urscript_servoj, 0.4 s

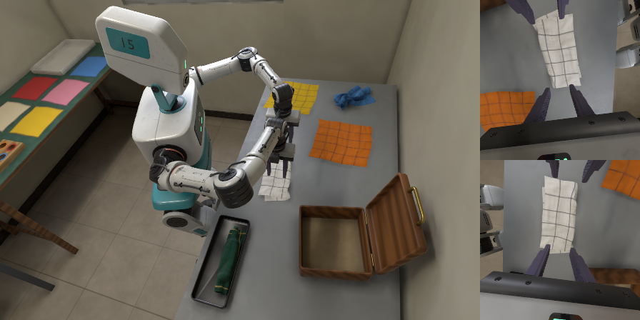R joints 118 35 -115 109 111 -75 -7, 413 -138 124, -3 1 -100, 96 -29 -3, 50. L joints 95 15 -88 87 96 -94 -35, 459 24 127, -2 0 -100, -95 30 2, 49. Torso joints 312. Base. Camera 380 -800 1052, -9 63 -77, 99 -3 -15
servoj([2.0576, 0.6058, -2.0106, 1.9028, 1.9419, -1.3137, -0.1153]) # right
rq_move(155) # right
servoj([1.6654, 0.2595, -1.5394, 1.5153, 1.6735, -1.6410, -0.6134]) # left
rq_move(157) # left
set_torso([0.312])
set_base([0.000, 0.000, 0.0000])

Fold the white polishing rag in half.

servoj([2.0790, 0.6022, -2.0088, 1.9466, 1.9203, -1.3082, -0.0652]) # right
servoj([1.6683, 0.2824, -1.5360, 1.5571, 1.6637, -1.6307, -0.5953]) # left
set_base([0.000, 0.000, 0.0001])
